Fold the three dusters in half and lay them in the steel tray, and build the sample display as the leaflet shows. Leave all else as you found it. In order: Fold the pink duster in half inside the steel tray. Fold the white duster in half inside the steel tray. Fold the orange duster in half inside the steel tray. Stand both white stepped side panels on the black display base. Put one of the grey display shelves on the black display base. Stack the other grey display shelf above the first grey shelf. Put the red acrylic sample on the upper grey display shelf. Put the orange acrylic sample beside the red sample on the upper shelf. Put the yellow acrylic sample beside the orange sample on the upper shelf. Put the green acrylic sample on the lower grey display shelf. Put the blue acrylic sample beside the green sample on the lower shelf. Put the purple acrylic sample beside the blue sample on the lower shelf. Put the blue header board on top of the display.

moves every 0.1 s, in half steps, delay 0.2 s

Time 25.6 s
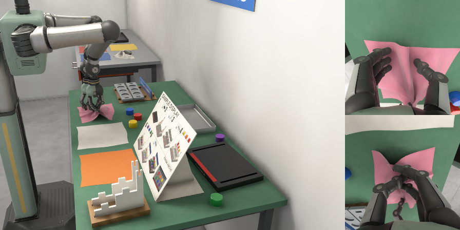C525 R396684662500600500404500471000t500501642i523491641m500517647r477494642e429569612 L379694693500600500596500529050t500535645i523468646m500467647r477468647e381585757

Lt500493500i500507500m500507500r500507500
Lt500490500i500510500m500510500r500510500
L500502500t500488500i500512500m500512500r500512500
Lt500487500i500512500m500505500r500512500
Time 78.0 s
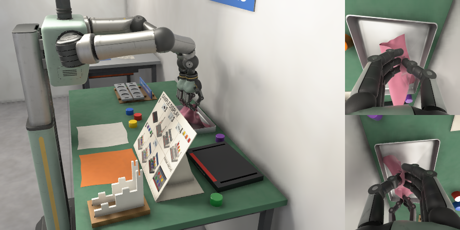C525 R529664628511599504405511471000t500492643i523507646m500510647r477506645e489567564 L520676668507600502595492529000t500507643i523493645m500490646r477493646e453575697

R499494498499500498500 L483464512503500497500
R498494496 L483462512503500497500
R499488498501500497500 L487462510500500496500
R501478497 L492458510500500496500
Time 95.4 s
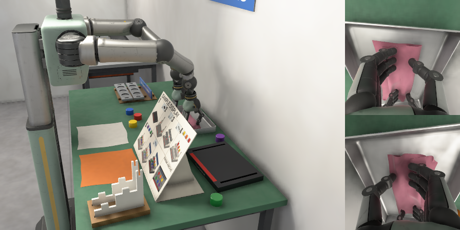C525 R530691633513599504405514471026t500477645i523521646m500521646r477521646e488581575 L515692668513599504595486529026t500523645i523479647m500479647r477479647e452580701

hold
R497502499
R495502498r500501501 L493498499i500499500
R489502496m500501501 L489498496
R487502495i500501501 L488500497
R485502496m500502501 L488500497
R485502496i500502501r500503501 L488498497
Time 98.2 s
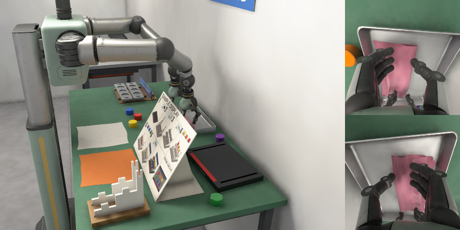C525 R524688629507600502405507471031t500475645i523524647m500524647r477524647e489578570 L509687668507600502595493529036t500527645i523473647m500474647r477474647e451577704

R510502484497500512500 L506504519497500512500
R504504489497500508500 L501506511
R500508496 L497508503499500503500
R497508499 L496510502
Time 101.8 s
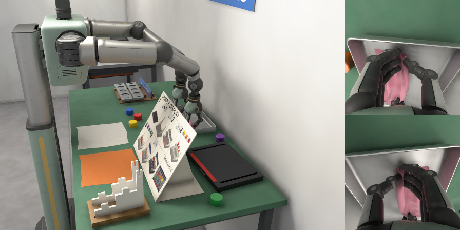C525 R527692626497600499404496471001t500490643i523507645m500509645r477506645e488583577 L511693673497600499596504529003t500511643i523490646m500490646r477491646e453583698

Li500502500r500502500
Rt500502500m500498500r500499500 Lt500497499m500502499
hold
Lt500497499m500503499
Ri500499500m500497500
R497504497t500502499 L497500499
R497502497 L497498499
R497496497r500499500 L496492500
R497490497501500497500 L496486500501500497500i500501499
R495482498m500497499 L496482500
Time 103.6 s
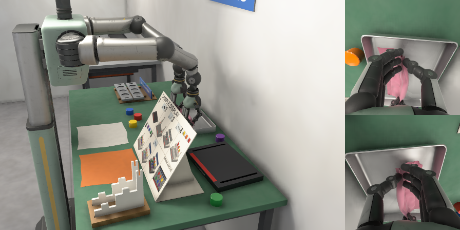C525 R526684625500600500404500471000t500490643i523505645m500508646r477505645e489576571 L510684673500600500596500529001t500509643i523493646m500490646r477493646e451576703

R485454496e499466487 L485454496
R485454496 L485454496
R485452496 L485452496
R485454496 L486452498
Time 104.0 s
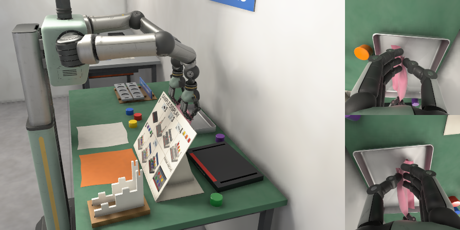C525 R524675624500600500404500471000t500490643i523505645m500508646r477505645e489570567 L507675672500600500596500529001t500509643i523493646m500490646r477494646e449570707

R485454496 L486454498e493466503
R485458496 L487458495e494468501
R489462496 L487462495e496478500
R492472497 L490472498e496488502
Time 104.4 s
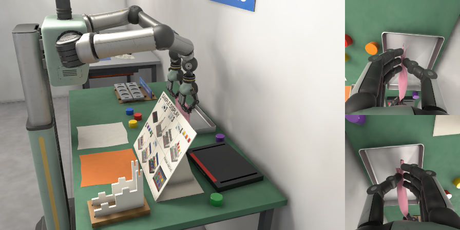C525 R521665624500600500404500471000t500490643i523505645m500508646r477505645e488564564 L505665672500600500596500529001t500509643i523493646m500490646r477494646e447563709

R493482499 L494482501e499494498
R495490498 L496490500e501500497
hold
hold
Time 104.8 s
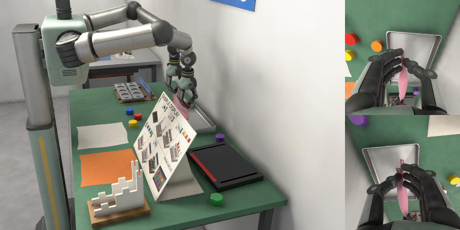C525 R519659623500600500404500471000t500490643i523505645m500508646r477505645e488560562 L503659671500600500596500529001t500509643i523493646m500490646r477494646e446559710

hold
hold
hold
hold
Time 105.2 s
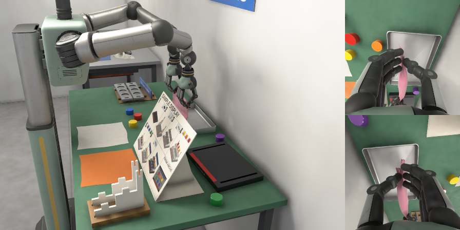C525 R519658623500600500404500471000t500490643i523505645m500508646r477505645e488560562 L503659671500600500596500529001t500509643i523493646m500490646r477494646e446559710

hold
hold
hold
hold
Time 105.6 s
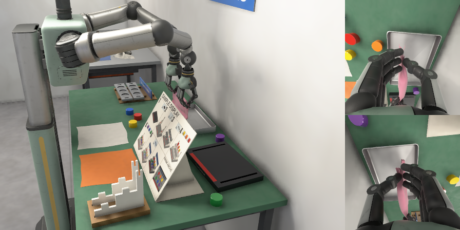C525 R519658623500600500404500471000t500490643i523505645m500508646r477505645e487560562 L503659671500600500596500529001t500509643i523493646m500490646r477494646e446559710

hold
R496502500 L496502500
R493504499 L493506499
R488510497 L488510499
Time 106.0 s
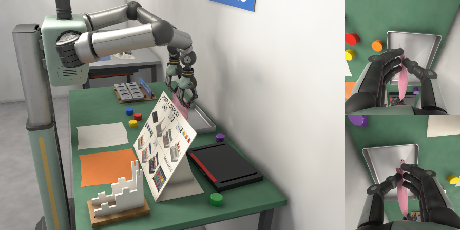C525 R519658623500600500404500471000t500490643i523505645m500508646r477505645e487560562 L503659671500600500596500529001t500509643i523493646m500490646r477494646e446559710

R485516496 L485516496
R482522495 L482520495
R480524494 L480524494
R480524494 L480524494
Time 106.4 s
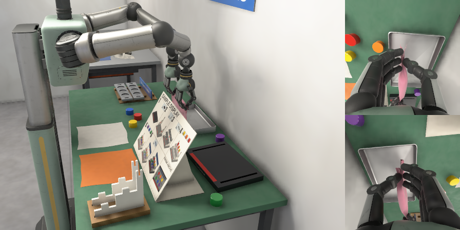C525 R517661623500600500404500471000t500490643i523505645m500508646r477505645e488561561 L501661671500600500596500529001t500509643i523493646m500490646r477494646e446560711

R482524495 L480524496
R483524497 L485524496
R488520497 L488522499
R493520499 L493520499
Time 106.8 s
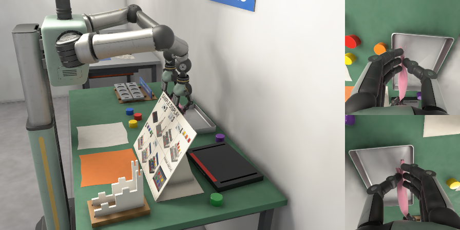C525 R513667621500600500404500471000t500490643i523505645m500508646r477505645e488564559 L497667669500600500596500529001t500509643i523493646m500490646r477494646e445563713

R497520499 L496520500
R500518500 L500518500
R505514502 L505514502
R510512502 L508514503
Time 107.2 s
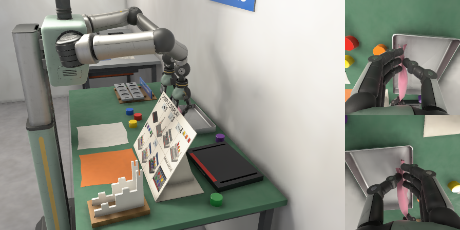C525 R512672621500600500404500471000t500490643i523505645m500508646r477505645e489567559 L496672669500600500596500529001t500509643i523493646m500490646r477494646e446567713

R511512504 L511514504
R513512505 L515512504
R518512505 L518510505
R518510505502500499500 L516510506
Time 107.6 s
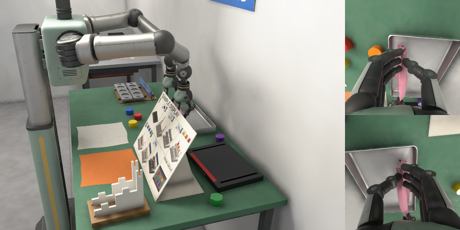C525 R515675622500600500404500471000t500490643i523505645m500508646r477505645e489569561 L499676670500600500596501529001t500509643i523493646m500490646r477494646e447569712

R516510506 L516510506502500499500
R516510506 L516510506
R518512505 L518510505
R518510505 L519512507
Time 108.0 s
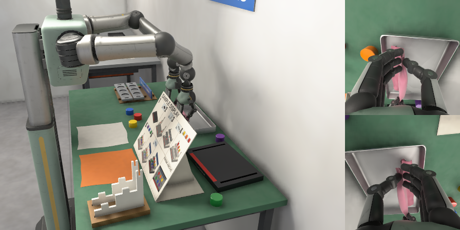C525 R519678623500600500404500471000t500490643i523505645m500508646r477505645e489571564 L503678671500600500596500529001t500509643i523493646m500490646r477494646e448571709

R518510505 L518510505
R520510506500500500500 L518510505498500501500
R519510507498500501500 L519510507
R519510507498500501500 L519512507
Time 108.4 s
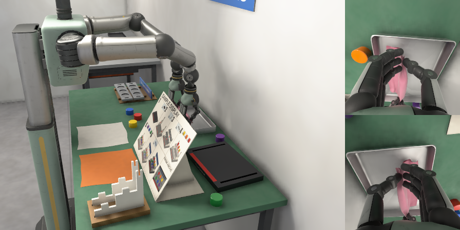C525 R523680624500600500404500471000t500490643i523505645m500508646r477505645e489574567 L507681672500600500596500529001t500509643i523493646m500490646r477494646e450573706

R520512506499500503500 L520512506501500502500
R520512504 L520510506
R518510505 L520510506
R520510504500500500500 L519510507498500501500
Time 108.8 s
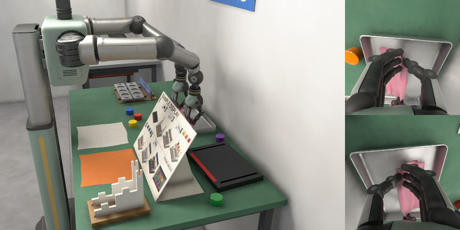C525 R529684626498600499404498471000t500490643i523505645m500508646r477505645e489577573 L512684674498600499596502529001t500509643i523493646m500490646r477494646e452577701

R520510506499500503500 L519510507499500503500
R519510507 L519512507
R519510507 L518510505
R517508503500500500500 L516508506500500500500
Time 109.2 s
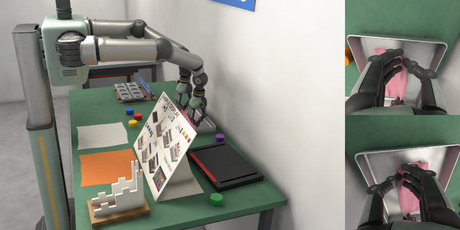C525 R533686627496600499404496471000t500490643i523505645m500508646r477505645e487581580 L517686675496600499596504529001t500509643i523493646m500490646r477494646e454580695

R512506503 L511506504
R508504503500500500500 L506504504500500500500
R503502503 L503502503
hold
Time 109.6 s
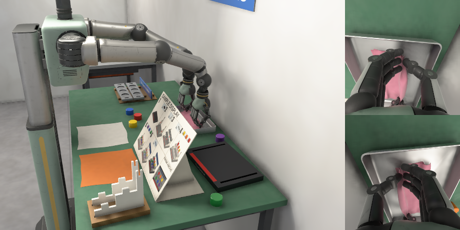C525 R537688629495600499404495471000t500490643i523505645m500508646r477505645e485585587 L521689676496600499596504529001t500509643i523493646m500490646r477494646e455585688

hold
hold
hold
hold
R494498496 L492498502
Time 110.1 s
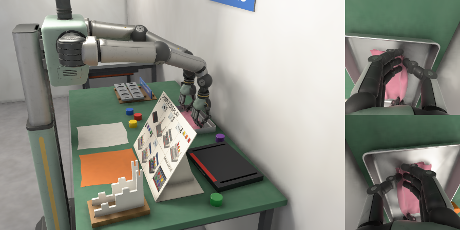C525 R538689629495600499404495471000t500490643i523505645m500508646r477505645e484586589 L522689677496600499596504529001t500509643i523493646m500490646r477494646e455586686

hold
hold
R493498499 L493498499499500503500
hold
L496498500500500500500
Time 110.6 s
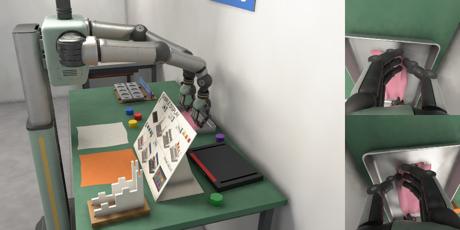C525 R538689629496600499404495471000t500490643i523505645m500508646r477505645e485586589 L522689677496600499596504529001t500509643i523493646m500490646r477494646e455586687

hold
L494498501
Rt500496501i500506501m500504500r500506501 Lt500504501i500494501m500497501r500494501
R497498497t500487502i500516502m500513501r500516502 Lt500514502i500485501m500488501r500485501
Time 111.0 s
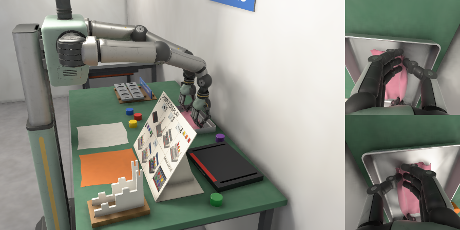C525 R538689629495600499404495471000t500490643i523505645m500508646r477505645e485586588 L522689677495600498596505529001t500509643i523493646m500490646r477494646e455586685

Rt500482502i500519501m500519500r500515501 Lt500520502i500481501m500483501r500481501
Rt500484501i500516500r500516500 Li500484500m500485500r500484500
Ri500510500m500510500r500511500 Lr500490500
Rr500508500
